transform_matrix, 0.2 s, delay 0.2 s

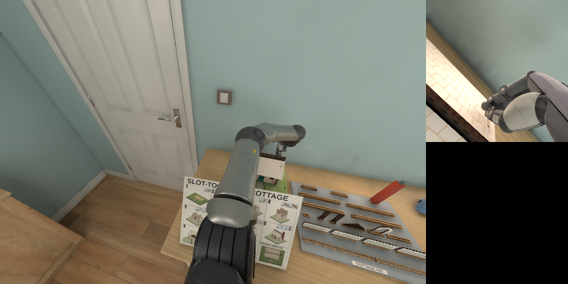R -126 -708 161, 2 20 -98, -2 -98 -20, 0, tips 12 37 102, 21 41 105, 4 43 106, -8 35 50. Base. Head -75 40. Camera 71 -85 713, 20 -74 -64, -96 -27 0
matrix: 1.000 -0.021 0.016 -0.126 -0.024 -0.979 0.203 -0.708 0.011 -0.203 -0.979 0.161; gripper: 0.000; thumb: 0.012 0.037 0.102; index: 0.021 0.041 0.105; middle: 0.004 0.043 0.106; ring: -0.008 0.035 0.050
base: 0.000 0.000 0.000
head: -1.301 0.698

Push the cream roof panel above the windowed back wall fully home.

matrix: 1.000 -0.022 0.015 -0.126 -0.025 -0.979 0.203 -0.708 0.010 -0.203 -0.979 0.156; index: 0.020 0.040 0.106; middle: 0.004 0.041 0.105
head: -1.299 0.699
